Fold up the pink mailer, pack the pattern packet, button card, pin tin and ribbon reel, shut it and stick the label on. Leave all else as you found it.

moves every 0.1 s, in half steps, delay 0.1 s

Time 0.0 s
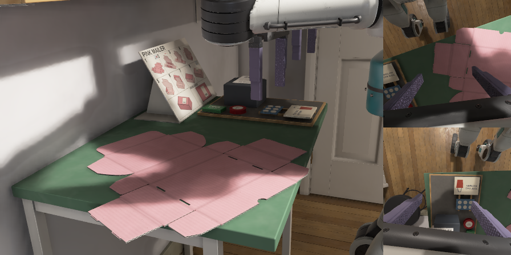C520 R586557565500600500445500417128e652502600 L544564483500600500445500417128e515513415

hold
B500500504
B499500515
B497500530
R498500498 B496500545
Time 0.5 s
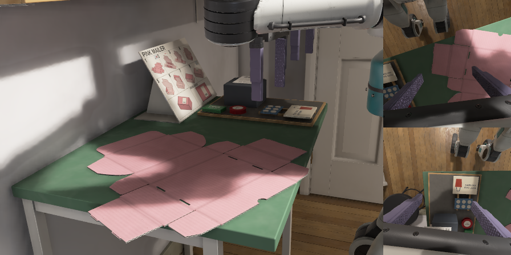C520 R584557563500600500447500415128e649502601 L544564480500600500447500415128e516513413

L500500496 B496500556
B495500564
B494499570
R500498498 B494499572
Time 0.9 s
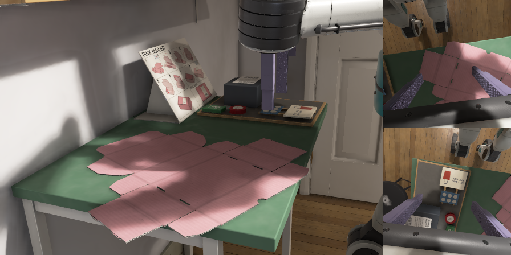C520 R569557552500600500463500407128e629502600 L544564462500600500463500407128e528513393

B494500570
B495500564
R500500500 B496500556
B497500546
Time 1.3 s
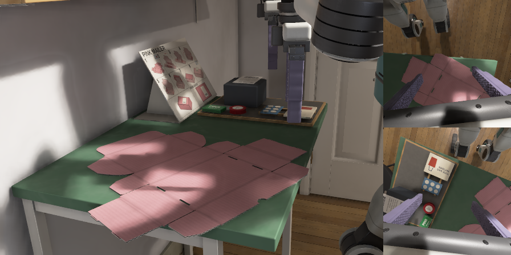C520 R555557535500600500483500401128e603501594 L550564442500600500483500401128e548513371

B497500532
R500500502 B498500517
L500500502
R502502504
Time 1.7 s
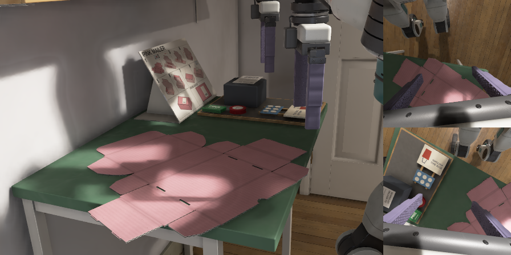C520 R551557527500600500491500400128e591501590 L553564435500600500491500400128e559513362

L498500502
R500500500
hold
hold
hold
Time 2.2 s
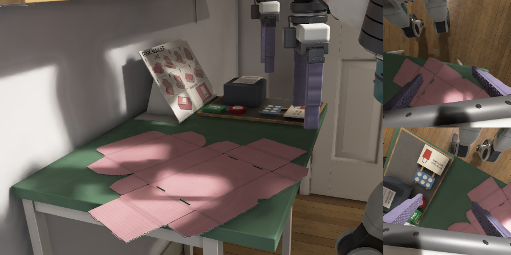C520 R551557528500600500491500400128e591502590 L553564435500600500491500400128e559513362

R492522466498514504460 L458516492502504502460
R482542430498526506460 L414534483504506506460
R479552416498532506460 L396542479504508506460
R479550416498532508500 L396540479504508506460
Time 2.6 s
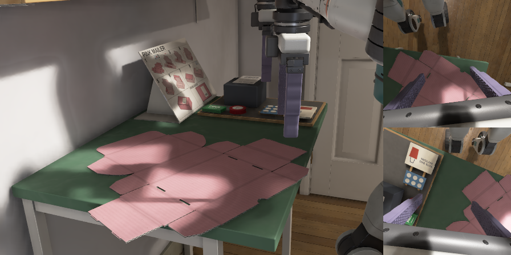C520 R548563518497600500478499402122e586503586 L541568433498600502488502401107e560515361

R481550418496532510460 L398540481504508508460
R481548418496532510460 L398540479504508510460
R481550418496532510460e450516438 L396540479504508510460
R479550418496532510460e452516432 L396538481504508510463
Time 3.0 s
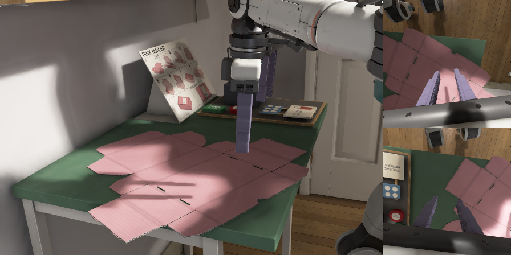C520 R544574500491600500455495411040e574507574 L519577429494600505481504402027e560519361

R479548418496532508469 L396540481504508508500
R481550418496530508500 L396540481504508508500
R481550418496530510500 L396540481504508510500
R480552422496530510500 L400542481504508510500
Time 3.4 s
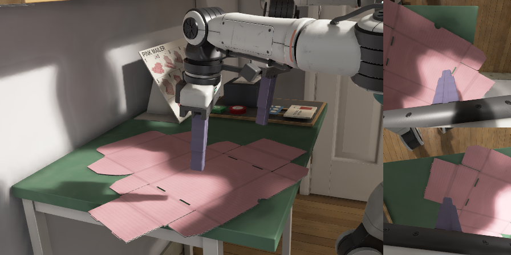C520 R539585482485599501436491424000e563511558 L497586425490599508475506403000e558522366

R484560440496524506500 L414554483504506508500
R490566462498514504500 L434566488502504506500
R494554482498506504500 L462558494502502506500
R498534496498502502500 L486540500
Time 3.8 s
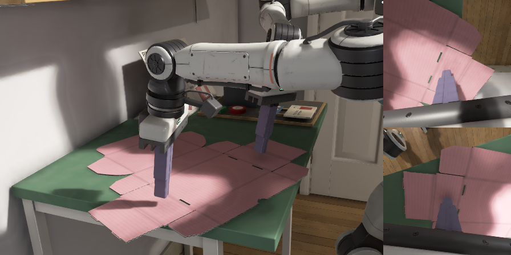C520 R537598471481598502425487435000e559519544 L480598421487599511471507405000e554526374

R500516502 L498518500
L500508502
hold
hold
R496508516502494500500 L506508504500494500500
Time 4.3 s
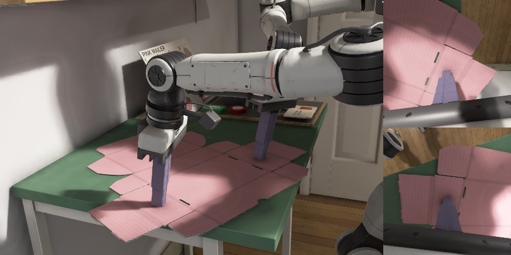C520 R536601470480598501425486435000e559521543 L480601421485598512471507405000e554528375

R492508532502486500500 L514508506500488500500
R482508556502480498500 L526508512500480498500
R476508572502472498500 L534508516500472496500
R469508580502468500500 L542508520500468496500
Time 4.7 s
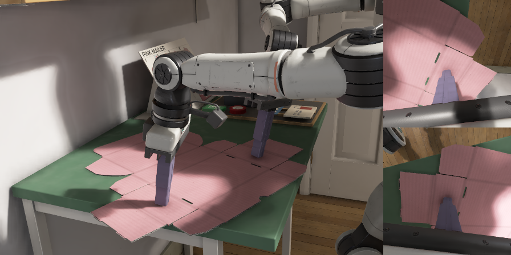C520 R535600475480598499431486429000e561520549 L482600422483598510479506402000e555529373

R465508586502464500500 L546508522500464498500
R463508586502464500500 L548508526502462498500
R459510584504464500500 L550508530502464498500
R457508580504462500500 L554508534500464496500
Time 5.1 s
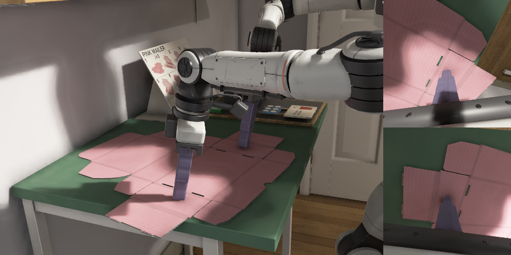C520 R528600491481598493452485414000e567518564 L491600427481598506505507400000e557529370

R458508576502462500500 L554508536500464496500
R458510570502466500500 L552508538502464496500
R462508562502468500500 L548508538502466498500
R468508550502474502500 L540508532502474498500
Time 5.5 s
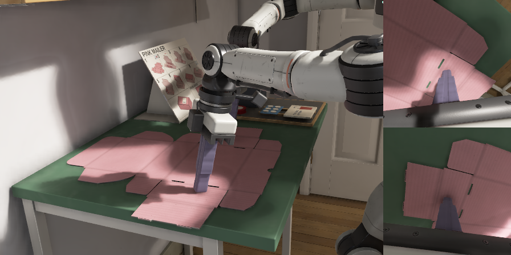C520 R520600506484598489477485404000e573517573 L501600434480598501531507405000e556531371

R476506538502482502500 L528506526500482498500
R486494522502490500500 L516494514500490496500
R490480514504496502500 L504482504502500498500
R468464524508500508500 L478466486498514504500
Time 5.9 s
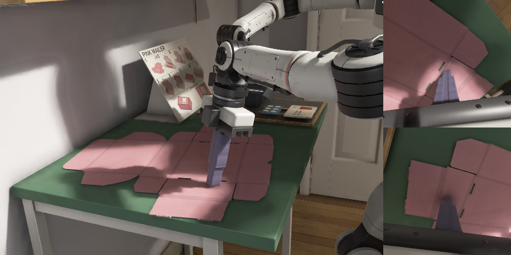C520 R515600513486598487491485402000e575517575 L507600439481598498545506411000e555532374

R444456542510500514500 L456462472496526508500
R426466548512500516500 L442468468494532508500
R420480545514502516500e484482482 L440476472494534508500
R416494541514502516500 L434486478494534510500
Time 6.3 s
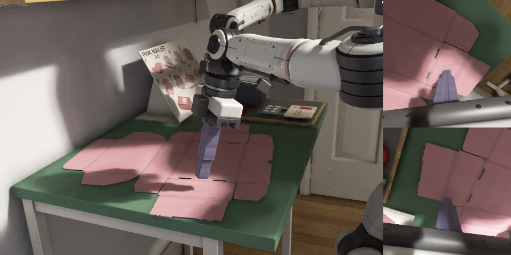C520 R504592521477597493492491401000e574513575 L499593434476597499529506405000e555528371

R418506537512502516500 L430496480494534512500
R440532526508500512500 L430502484494534512500
R464554514506500506500 L434510488494532510500
R482548506 L448530492494524508500
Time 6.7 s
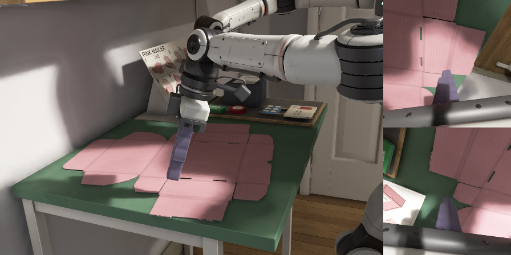C520 R488594529468595502491499400000e570514569 L485592430469595502503503400000e555526372

R494532500500500502500 L464550496496514506500
R500514500 L482548500
L494532502
L498516502
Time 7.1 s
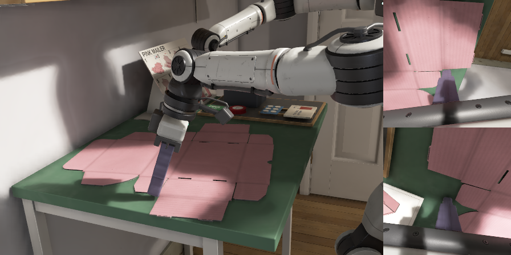C520 R485601530466594503491500400000e569517567 L476600429466594503491500400000e554529376

L500514500
hold
hold
R514478498500512498500 L486482502500512498500
R526456498500524498500 L472460504500522498500
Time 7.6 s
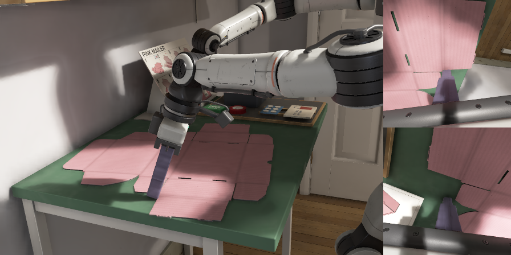C520 R485601530465594503491500400000e569517567 L476600429465594503491500400000e554529376

R530476496500520500500 L464480506502520500500
R530520494500512500500 L468522506500514502500
R520540494 L478538502
R506530496500502500500 L492528502
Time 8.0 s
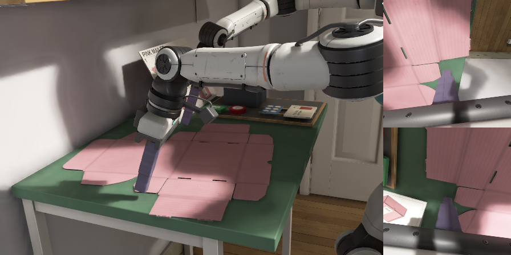C520 R491598529467594508478500402000e570515569 L469598430467594508477500403000e552528380

R502514498
R500508498 L502508502
L502508502500500498500
hold
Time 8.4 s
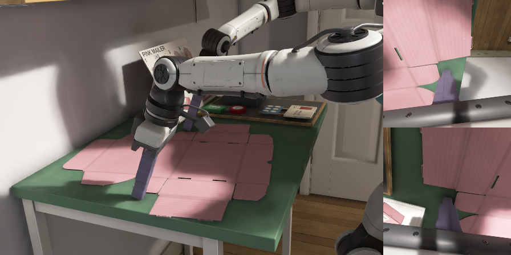C520 R492601528466594508477500403000e570516569 L468601430466594507477499403000e552529381

hold
R498506492 L502506508
R498506484 L504504514
R496504478 L506504520
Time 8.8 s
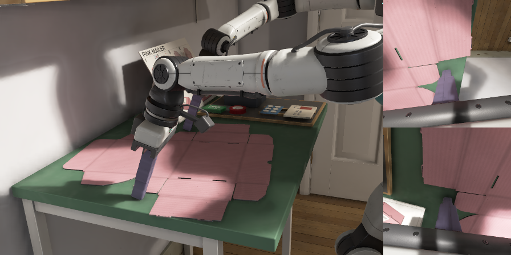C520 R492601528466594509477501403000e570516569 L468601430466594507477499403000e551529381

R496500476 L506500522
R496494482 L502494514
R496484490 L502484510
R496472488 L502472514
